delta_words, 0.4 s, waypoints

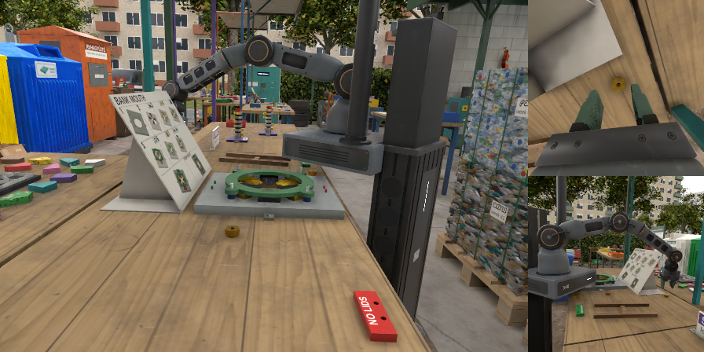R -330 226 1230, -7 97 -23, -96 -1 27, 46. Base. Camera 302, 1 26 97, 100 -3 0

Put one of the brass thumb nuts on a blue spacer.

R left 5 down 56 near 3 tipleft 1
